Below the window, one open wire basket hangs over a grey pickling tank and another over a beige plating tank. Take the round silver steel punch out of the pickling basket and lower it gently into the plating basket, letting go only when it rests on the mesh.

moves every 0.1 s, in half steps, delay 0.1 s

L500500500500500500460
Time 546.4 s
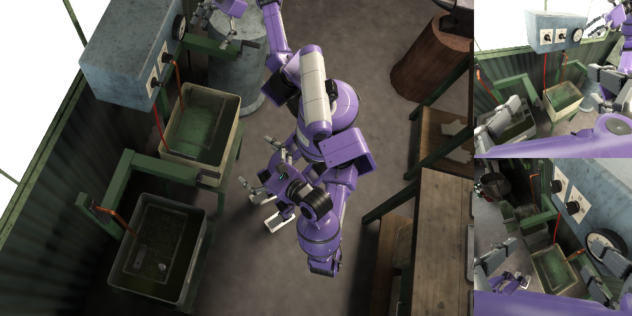C567 R493769470450572453437508578128e550791544 L531768353440543568562471573128e592819287

L496508498500498500460
L490520493500498500460
L481540485498494500500
L471560478498490500500
L462576472498486500460
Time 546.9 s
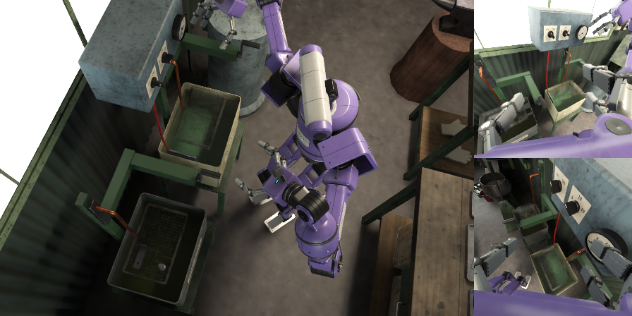C567 R493769470450572453437508578128e550791544 L527775351438543565559472575108e593822286

L456586469496484500471
L456590465496480500500e528562506
L456592463496478500500e531562508
L458592463494476498500e535556508
L457592461494474498500
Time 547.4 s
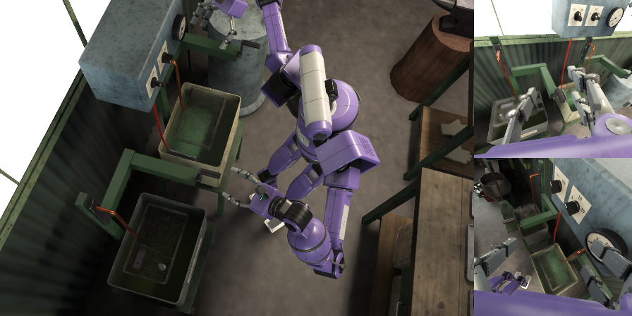C567 R493769470450572453437508578128e550791544 L515799342427545552545474585070e601839287

L457590461494472500500
L459592458494472500500
L459590458494472500500
L459590456494472500500
L457590457494472500500
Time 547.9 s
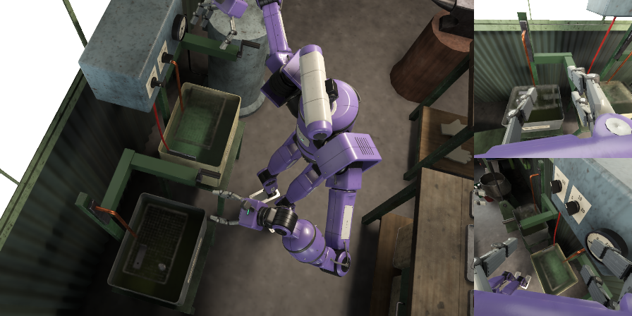C567 R493769470450572453437508578128e550791544 L504824330417547529522479595070e611853291

L455588457494472500500e505548524
L453588457494472498500e496550526
L453588459494472498500
L451588459496474500500
L449588459496474500500
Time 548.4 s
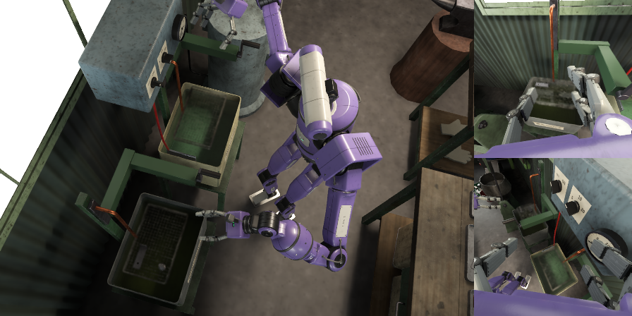C567 R493769470450572453438507578128e550791544 L491849319413548505497485599070e612866297

L447586459494476500500
L448586461496478500500
L446586461496482500500
L446586461496484500500
L446584461498488500500
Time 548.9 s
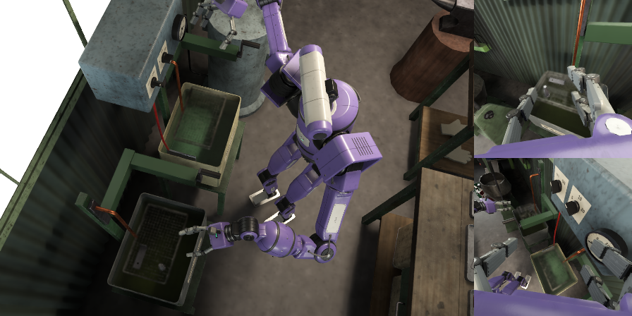C567 R493769470450572453438507578128e550791544 L477873308413548486478488597070e607878307

L444584463
L446580465
L450572467
L460556476
L473536484
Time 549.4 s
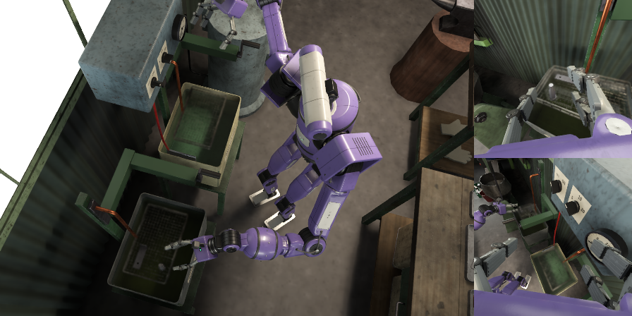C567 R493769470450572453438507578128e550791544 L464893299414548482474489596070e599883314

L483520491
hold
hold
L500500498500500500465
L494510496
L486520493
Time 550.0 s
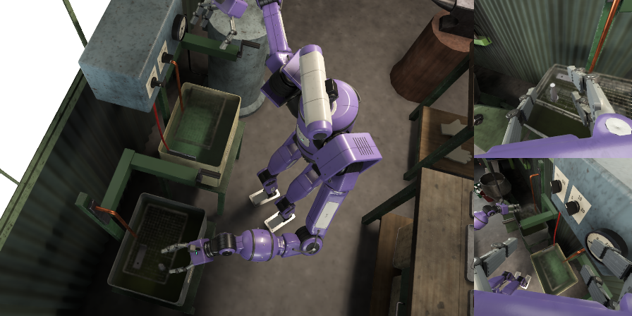C567 R493769470450572453437508578128e550791544 L460898297414548482474489596070e596883315

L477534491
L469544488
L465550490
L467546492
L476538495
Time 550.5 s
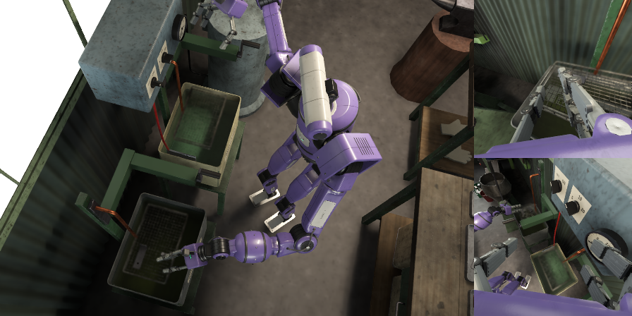C567 R493769470450572453437507578128e550791544 L453908294414548482474489596035e589883317

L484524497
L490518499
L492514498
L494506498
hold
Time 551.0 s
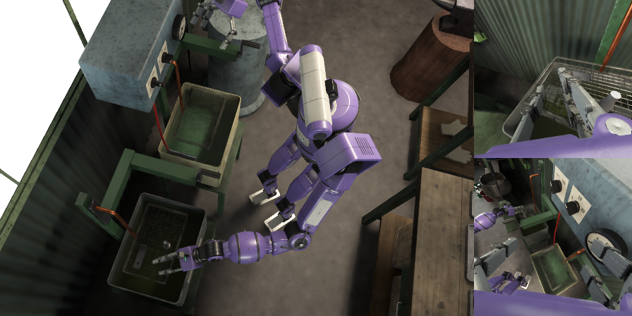C567 R493769470450572453437507578128e550791544 L448915293414548482474489596035e584882320

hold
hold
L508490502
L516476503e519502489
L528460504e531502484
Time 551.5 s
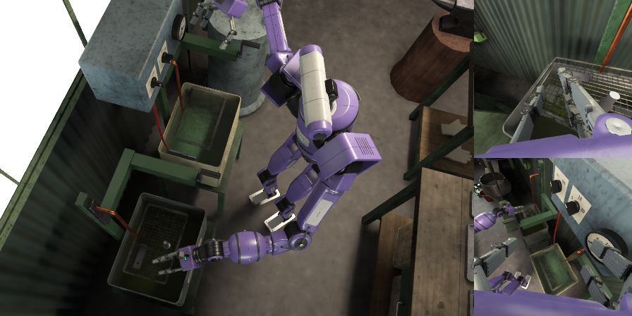C567 R493769470450572453437508578128e550791544 L449914293414548482474489596035e585882320

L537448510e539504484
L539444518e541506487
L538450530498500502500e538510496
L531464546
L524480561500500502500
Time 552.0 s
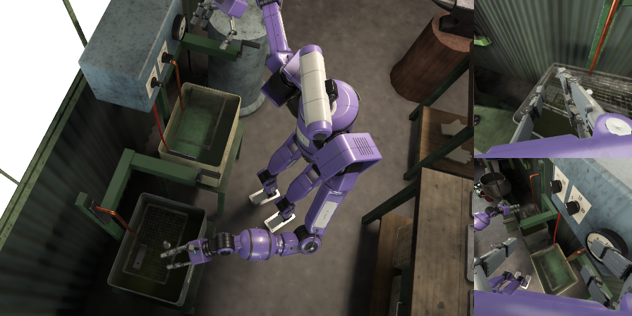C567 R493769470450572453437508578128e550791544 L459900299414547482474490596035e595884316

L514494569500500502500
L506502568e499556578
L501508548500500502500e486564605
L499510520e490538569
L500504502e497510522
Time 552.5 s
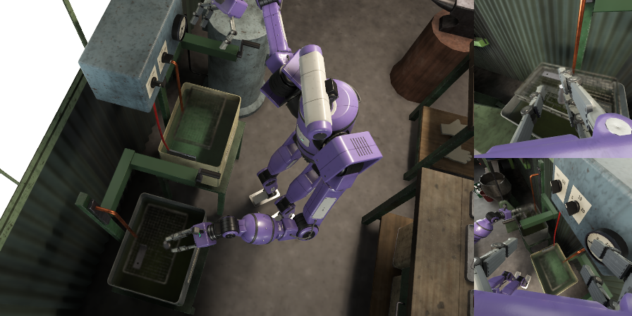C567 R493769470450572453437508578128e550791544 L462900314413546482474489596035e596895332

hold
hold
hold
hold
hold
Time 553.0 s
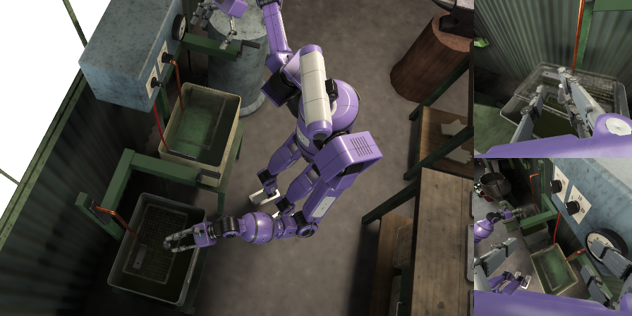C567 R493769470450572453437508578128e550791544 L462900314413546482474489596035e596897335

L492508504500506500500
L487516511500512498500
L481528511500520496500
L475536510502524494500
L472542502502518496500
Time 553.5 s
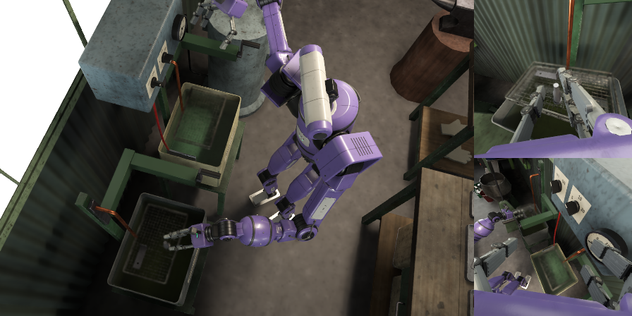C567 R493769470450572453437508578128e550791544 L459904316412547489482490598035e595894331

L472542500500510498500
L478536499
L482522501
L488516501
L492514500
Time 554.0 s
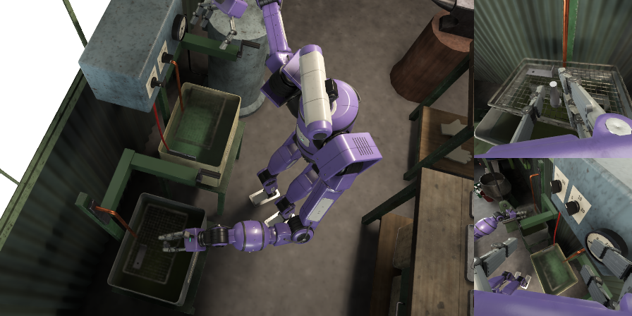C567 R493769470450572453437508578128e550791544 L452914316413549497491489599035e590891328

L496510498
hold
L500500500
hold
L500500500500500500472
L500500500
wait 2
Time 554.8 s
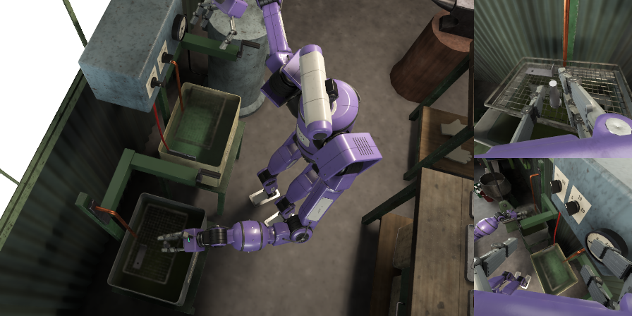C567 R493769470450572453437508578128e550791544 L451915316413549497491489599035e589890328

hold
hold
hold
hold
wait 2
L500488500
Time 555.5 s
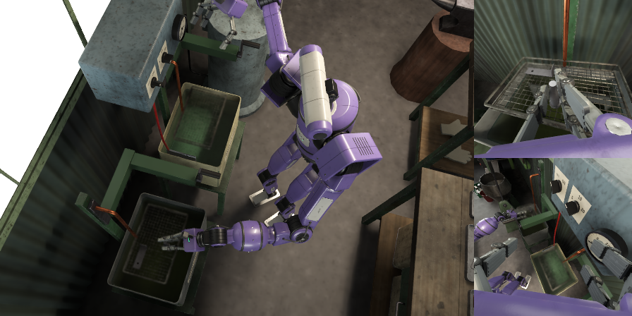C567 R493769470450572453437508578128e550791544 L451915316413549497491489599020e589890328

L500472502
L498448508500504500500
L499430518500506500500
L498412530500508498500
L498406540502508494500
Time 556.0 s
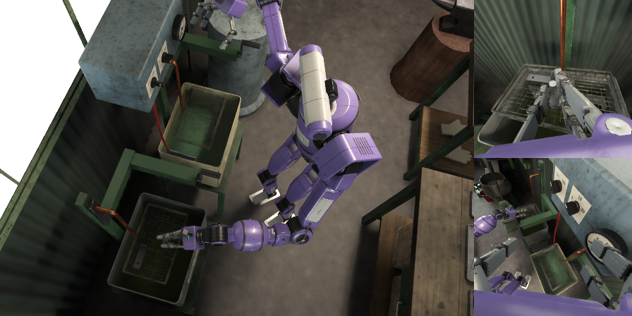C567 R493769470450572453437508578128e550791544 L451905318413549499493490599020e588889326

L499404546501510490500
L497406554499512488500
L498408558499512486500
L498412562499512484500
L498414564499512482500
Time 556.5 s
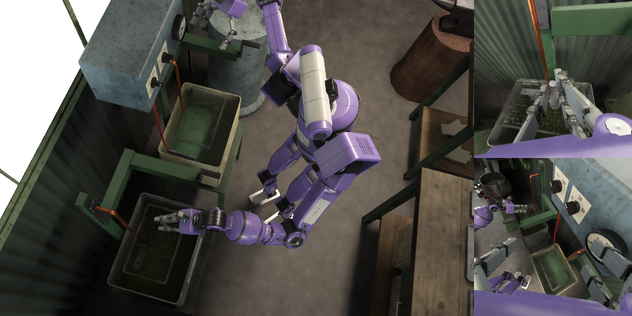C567 R493769470450572453437508578128e550791544 L451879331418557507501490599020e578879321

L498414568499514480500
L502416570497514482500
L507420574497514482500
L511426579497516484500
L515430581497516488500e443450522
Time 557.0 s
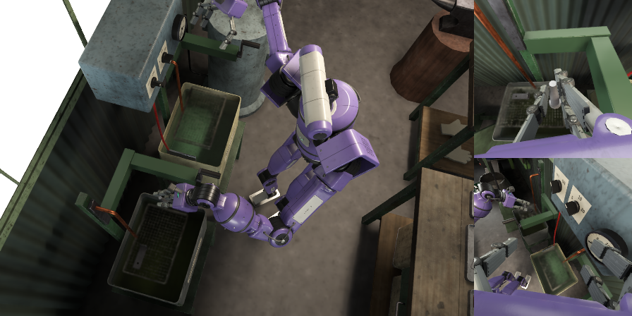C567 R493769470450572453438507578128e550791544 L452857350431570515512491599020e560862320

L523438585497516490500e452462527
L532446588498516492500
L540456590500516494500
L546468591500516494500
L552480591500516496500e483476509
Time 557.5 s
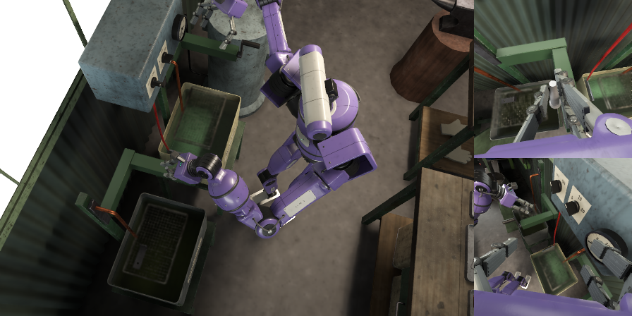C567 R493769470450572453437508578128e550791544 L458842371439576521525493597020e548851326

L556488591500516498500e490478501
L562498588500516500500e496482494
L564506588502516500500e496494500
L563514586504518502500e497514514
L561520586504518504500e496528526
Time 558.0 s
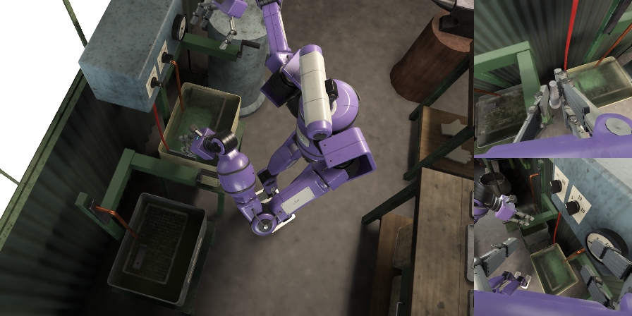C567 R493769470450572453437508578128e550791544 L475838398444578530539493592020e545847327

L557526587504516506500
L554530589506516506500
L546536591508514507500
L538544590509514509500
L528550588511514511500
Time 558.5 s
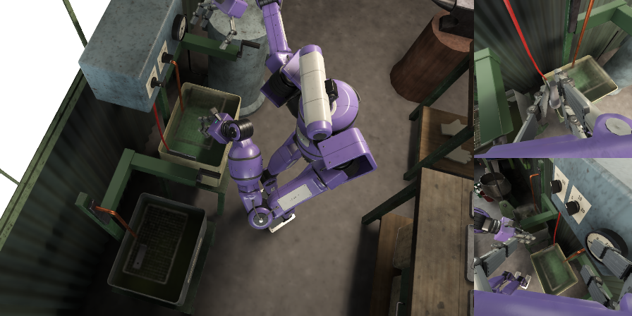C567 R493769470450572453437508578128e550791544 L490846423445573542553491584020e544856336

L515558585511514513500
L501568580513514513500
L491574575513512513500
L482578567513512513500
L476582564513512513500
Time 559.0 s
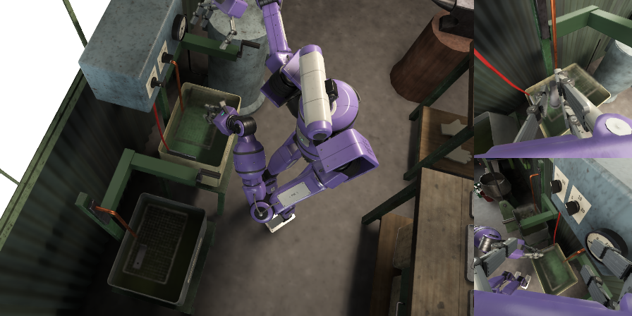C567 R493769470450572453438507578128e550791544 L493863446443561556564490576020e551872345

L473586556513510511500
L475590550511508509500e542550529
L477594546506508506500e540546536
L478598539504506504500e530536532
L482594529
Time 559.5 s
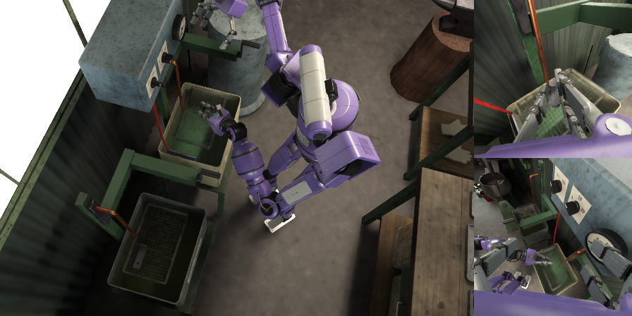C567 R493769470450572453438507578128e550791544 L487887462444550567572489569020e561886353

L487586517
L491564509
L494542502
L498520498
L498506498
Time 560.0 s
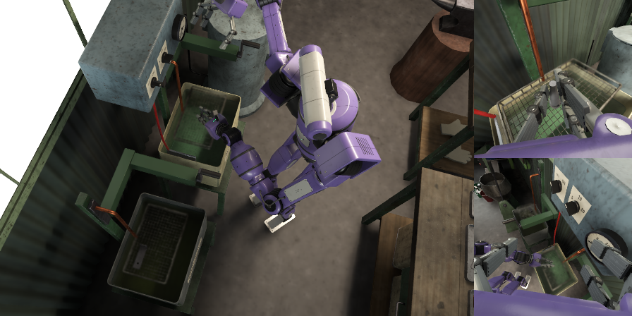C567 R493769470450572453437507578128e550791544 L484906467445548568573489568020e566891358

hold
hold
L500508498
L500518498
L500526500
